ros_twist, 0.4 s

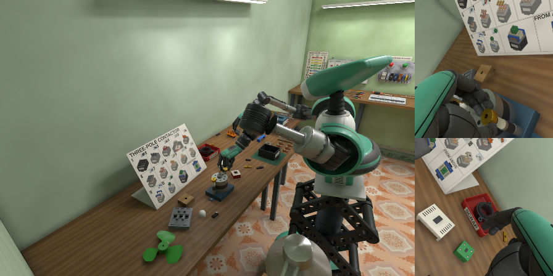R 493 -171 1007, 1 0 -100, 94 34 0, 88, tips 15 -5 125, 24 98 125, 7 98 126, -10 40 66, -21 39 59. L 486 132 919, 5 19 -98, -71 -69 -16, 17, tips 16 -30 124, 24 -62 125, 6 -62 125, -10 -40 63, -21 -39 57. Base. Camera 112 1028 1578, 42 -79 -44, -89 -45 -4

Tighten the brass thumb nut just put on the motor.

right_twist: {linear: {x: 0.000, y: 0.000, z: 0.000}, angular: {x: 0.00, y: 0.00, z: 0.00}}
right_gripper: {position: 0.088}
right_thumb: {thumb_x: 0.000, thumb_y: 0.000, thumb_z: 0.000}
right_index: {index_x: 0.000, index_y: 0.000, index_z: 0.000}
right_middle: {middle_x: 0.000, middle_y: 0.000, middle_z: 0.000}
right_ring: {ring_x: 0.000, ring_y: 0.000, ring_z: 0.000}
right_little: {little_x: 0.000, little_y: 0.000, little_z: 0.000}
left_twist: {linear: {x: 0.000, y: -0.001, z: 0.001}, angular: {x: 0.09, y: 0.36, z: -1.97}}
left_gripper: {position: 0.002}
left_thumb: {thumb_x: 0.000, thumb_y: 0.000, thumb_z: 0.000}
left_index: {index_x: 0.000, index_y: 0.002, index_z: -0.001}
left_middle: {middle_x: 0.000, middle_y: 0.000, middle_z: 0.000}
left_ring: {ring_x: 0.000, ring_y: 0.000, ring_z: -0.011}
left_little: {little_x: 0.001, little_y: 0.000, little_z: -0.005}
cmd_vel: {linear: {x: 0.000, y: 0.000}, angular: {z: 0.000}}
